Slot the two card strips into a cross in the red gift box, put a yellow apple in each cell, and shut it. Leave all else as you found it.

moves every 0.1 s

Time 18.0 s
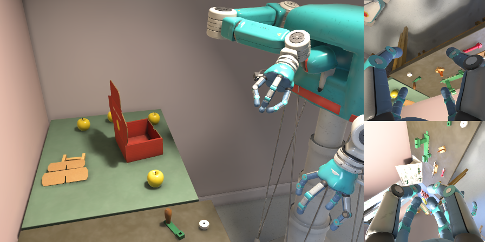C527 R554585443449558436586531459019t500483623i516500623m500516623r484500623e533547530 L579629395467594498544514411095t500554623i554500623m500446623r446500623e664578370

R501497500
L501498500
L501498500
hold
hold
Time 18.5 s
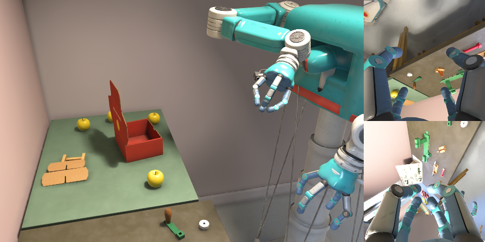C527 R554585443449557436586531459019t500483623i516500623m500516623r484500623e533547530 L579629395467594498544514411095t500554623i554500623m500446623r446500623e664578370

B500500494
B500500483
B500500470
R501499502 L500498501 B500499458
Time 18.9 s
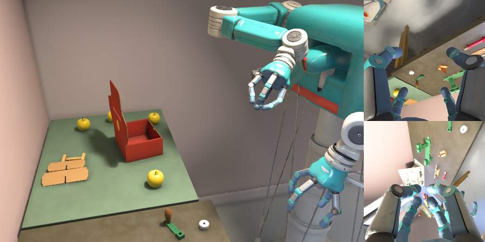C527 R551585447445557439583531454019t500483623i516500623m500516623r484500623e534547534 L573629398467594500539514409095t500554623i554500623m500446623r446500623e658578368

B500498449
B500497440
R499499500 L499499501500501500500 B500496432
B500494427
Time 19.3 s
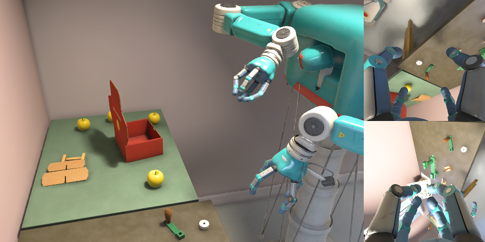C527 R541585462435557450574531440019t500483623i516500623m500516623r484500623e539547550 L554629410467594506521514403095t500554623i554500623m500446623r446500623e633578365

R500499501 B500492424
B500490423
B500488423
L500499500 B500485426
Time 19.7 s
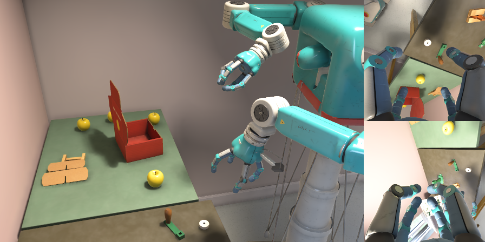C527 R532585483426557466558531425019t500483623i516500623m500516623r484500623e551547569 L533629429470594514498514401095t500554623i554500623m500446623r446500623e600578367

B500483431
B501481437
B502479443
B503477452
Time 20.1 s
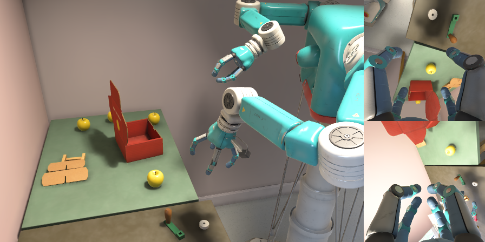C527 R529585501421557480544531416019t500483623i516500623m500516623r484500623e563547582 L520629448473594519480514403095t500554623i554500623m500446623r446500623e574578375

L500499500 B504476464
B504474479
R500499499 L501499499 B504473494
B506473501
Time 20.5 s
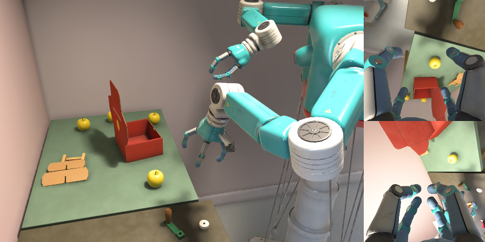C527 R527585507420558485538531413019t500483623i516500623m500516623r484500623e568547587 L515629455474594520474514404095t500554623i554500623m500446623r446500623e563578379

B512473503
L500499500500499500500 B522472512
R497500501 B532473521
L497501500 B540474526
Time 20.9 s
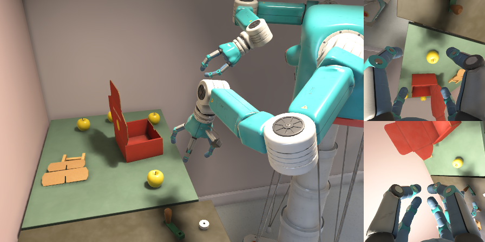C527 R518585513419557487536531412019t500483623i516500623m500516623r484500623e563547591 L505629461474594521473514405095t500554623i554500623m500446623r446500623e552578384

B547475529
B554476532
B561478535
B566480537
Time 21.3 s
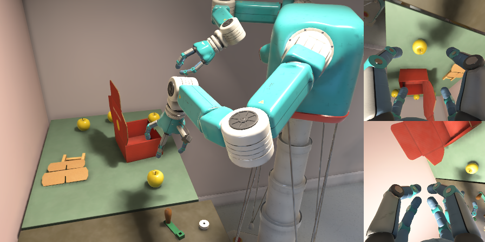C527 R496585519419557486537531412019t500483623i516500623m500516623r484500623e541547597 L483629467474594521474514404095t500554623i554500623m500446623r446500623e532578390

L500499499 B569482538
B572484538
R502498499 L502498499 B573485538
R500499499 B572487539
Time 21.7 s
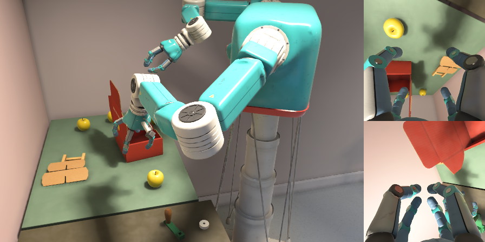C527 R468585525420558484540531413019t500483623i516500623m500516623r484500623e512547605 L457629473474594520476514404095t500554623i554500623m500446623r446500623e508578397

B570489538
B567491537
B562492536
B556494536
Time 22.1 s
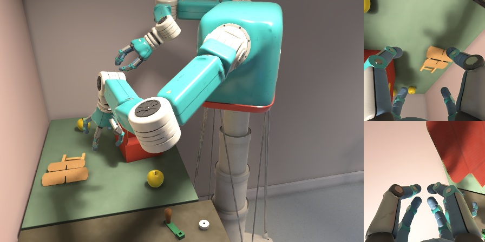C527 R445585529420558482542531414019t500483623i516500623m500516623r484500623e484547611 L436629477473594519479514403095t500554623i554500623m500446623r446500623e486577403

B550495535
L502498499 B542496533
B532496531
B523497529
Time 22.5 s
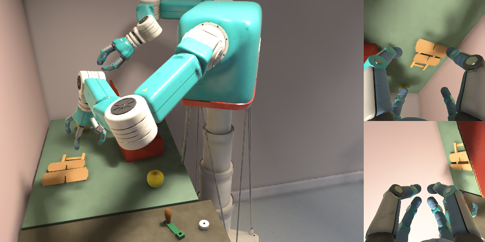C527 R429585531421558480544531416019t500483623i516500623m500516623r484500623e466547613 L421629478473594518481514403095t500554623i554500623m500446623r446500623e473577406

B513497523
hold
L502498500
hold
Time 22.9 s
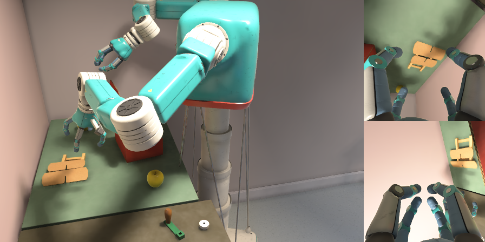C527 R428585528421557477547531417019t500483623i516500623m500516623r484500623e460547612 L421629475472594518485514402095t500554623i554500623m500446623r446500623e475577405

L499499501
hold
hold
hold
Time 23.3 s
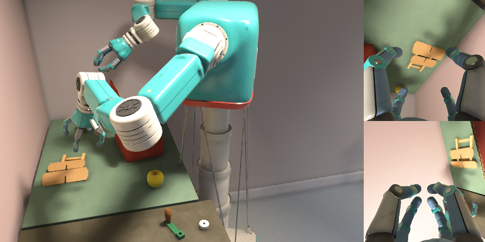C527 R427585528422557477547531417019t500483623i516500623m500516623r484500623e459547612 L421629475472594517485514402095t500554623i554500623m500446623r446500623e475578405

hold
hold
R496500500500498497500 L494505503498502498500
R492502499500496492500 L487512507496505496500
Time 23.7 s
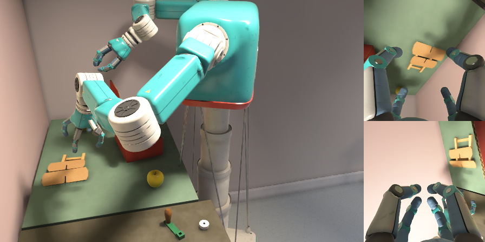C527 R426585528424560475550530418019t500483623i516500623m500516623r484500623e459547612 L419631476474595516483512402095t500554623i554500623m500446623r446500623e474578406

R484505500500494485500 L477521514495509494500
R478508499500491479500 L469529519494513493500
R475508499498489476500 L468532526497515493500
R476506499495490475500 L471531531501516494500
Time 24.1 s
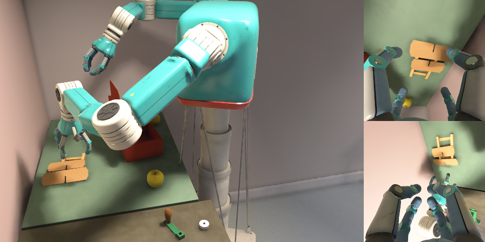C527 R417590527450580466566510426019t500483623i516500623m500516623r484500623e460548616 L406644485487598515466510407095t500554623i554500623m500446623r446500623e461586420

R480502500490492475500 L475531535501515495500
R485499500486495476500 L478532538498513496500
R488498502485497478500 L481533537492509496500
R491498502485499480500 L485531533487506496500
